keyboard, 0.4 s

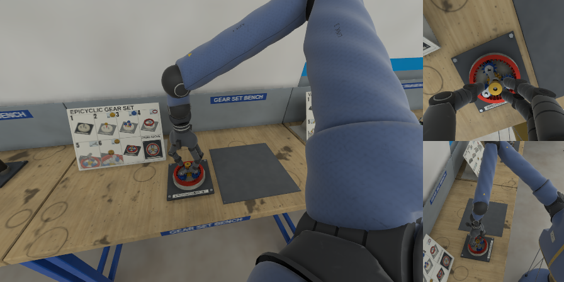R -108 493 491, 0 100 0, 96 0 -27, 36, tips 0 -30 177, 15 29 178, -15 28 178. Head -33 37. Camera 588, 0 60 80, 100 0 0

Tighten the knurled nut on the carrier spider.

> s3 q42
